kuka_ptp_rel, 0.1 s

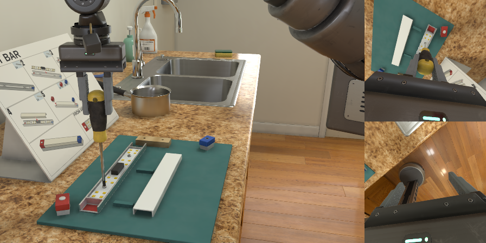R joints -20 137 38 119 -73 41 150, 408 -376 313, 0 0 -100, 0 -100 0, 110. L joints 130 42 -131 104 -73 25 88, 505 370 193, -1 1 -100, 84 55 -1, 31. Torso joints 779. Camera -13 859 427, 52 -78 -35, -83 -55 0

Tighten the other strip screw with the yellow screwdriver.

L: PTP_REL {A1 0.25, A2 -0.18, A3 -0.56, A4 -0.06, A5 0.43, A6 0.35, A7 -12.35}
L: GRIP(0.0)
